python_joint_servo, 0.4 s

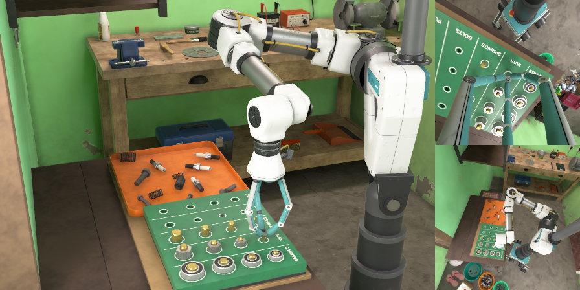R joints 104 2 -102 125 93 -74 13, 327 161 73, 1 1 -100, -31 95 1, 12, tips 0 -11 199, 11 7 199, -11 6 199. Torso joints 358. Base. Camera 401 1334 825, 3 -91 -41, -100 -3 -1
arm.servo_j([1.815, 0.042, -1.781, 2.175, 1.618, -1.285, 0.219])
arm.gripper.move(0.012)
arm.move_thumb(0.000, -0.011, 0.199)
arm.move_index(0.011, 0.007, 0.199)
arm.move_middle(-0.011, 0.006, 0.199)
torso.move(0.358)
base.move(0.000, 0.000, 0.000)

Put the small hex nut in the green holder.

arm.servo_j([1.792, 0.034, -1.811, 2.171, 1.580, -1.271, 0.227])
arm.gripper.move(0.000)
arm.move_thumb(0.000, -0.008, 0.198)
arm.move_index(0.006, 0.004, 0.198)
arm.move_middle(-0.007, 0.004, 0.198)
